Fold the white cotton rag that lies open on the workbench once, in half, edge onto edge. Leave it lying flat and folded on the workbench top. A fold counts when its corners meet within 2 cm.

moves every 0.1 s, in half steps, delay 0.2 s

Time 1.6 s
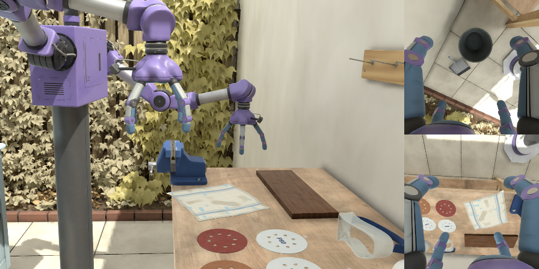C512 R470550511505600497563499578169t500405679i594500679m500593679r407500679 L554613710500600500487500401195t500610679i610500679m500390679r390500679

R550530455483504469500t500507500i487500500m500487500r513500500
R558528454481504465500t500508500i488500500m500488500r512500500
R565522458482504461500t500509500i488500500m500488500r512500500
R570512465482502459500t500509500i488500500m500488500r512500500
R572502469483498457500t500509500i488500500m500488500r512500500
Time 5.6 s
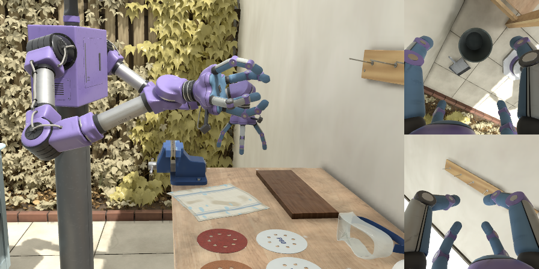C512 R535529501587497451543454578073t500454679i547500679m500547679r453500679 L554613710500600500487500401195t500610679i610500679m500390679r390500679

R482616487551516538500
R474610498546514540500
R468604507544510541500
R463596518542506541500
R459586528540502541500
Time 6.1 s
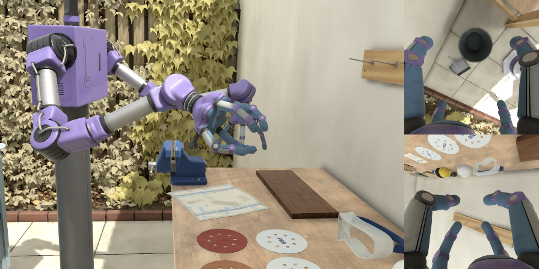C512 R529561498572546449569446548073t500454679i547500679m500547679r453500679 L554613710500600500487500401195t500610679i610500679m500390679r390500679

R454576535538498540500
R451568541536494540500
R445556540534490540500
R443546540532488539500
R438538533528486541500
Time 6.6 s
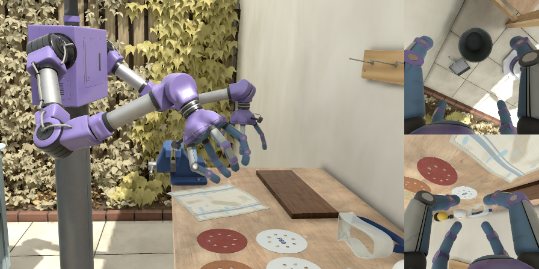C512 R515582508550582471585460535073t500454679i547500679m500547679r453500679 L554613710500600500487500401195t500610679i610500679m500390679r390500679

R436530520524484540500
R434518496516486541500
R438512472510488540500
R456520459509492536500
R479532454507498532500
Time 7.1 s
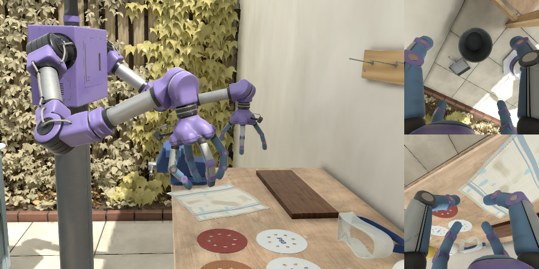C512 R498589511520597491590485541073t500454679i547500679m500547679r453500679 L554613710500600500487500401195t500610679i610500679m500390679r390500679

R500540474508500524500
R513540496509500518500
R511530506508500511500
R507520505
R504508503500500502500
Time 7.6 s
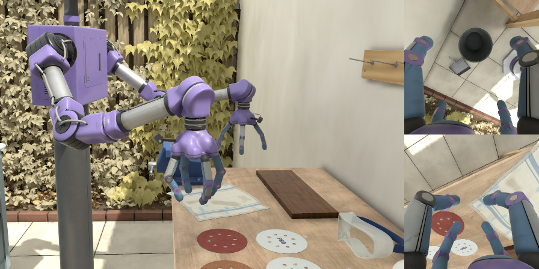C512 R497598507501600500591499542073t500454679i547500679m500547679r453500679 L554613710500600500487500401195t500610679i610500679m500390679r390500679

hold
hold
hold
Rt500512500m500498500
Rt500510503
Rt500510503
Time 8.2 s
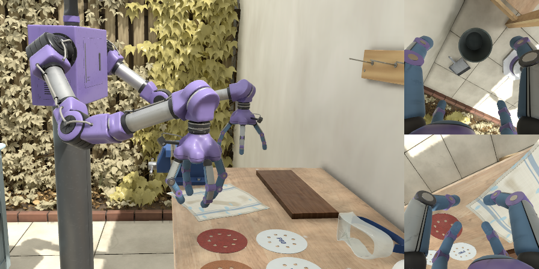C512 R497599507500600500591500542073t500454679i547500679m500547679r453500679 L554613710500600500487500401195t500610679i610500679m500390679r390500679

Rt500510502
Rt500510501
Rt500510501
Rt500511500
Rt500514497
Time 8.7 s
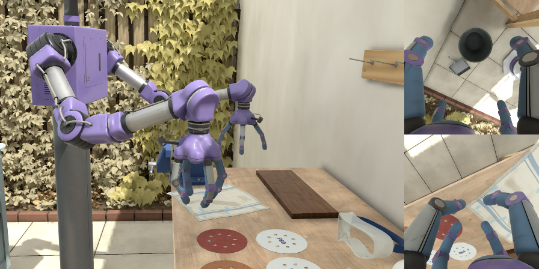C512 R497599507500600500591500542053t500472682i547500679m500545679r453500679 L554613710500600500487500401195t500610679i610500679m500390679r390500679

Rt500513496
hold
hold
R502516498500502500500
R503532496
